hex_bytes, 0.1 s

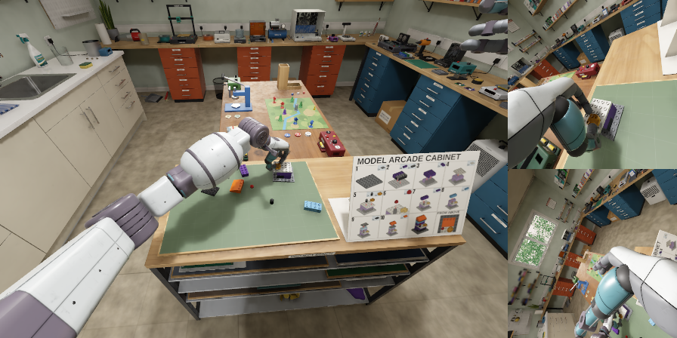R 382 53 408, -74 12 66, 65 38 66, 119, tips 21 -14 152, 30 130 154, 6 130 155. L 101 591 650, 3 100 4, -71 5 -70, 13, tips 24 -34 134, 26 -79 135, 9 -56 79. Camera 670, 0 69 73, 100 0 0

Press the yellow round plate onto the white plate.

8008008008008008000008008008008008008008008008008018038187EC8137E3FFF800800800800800800800800800
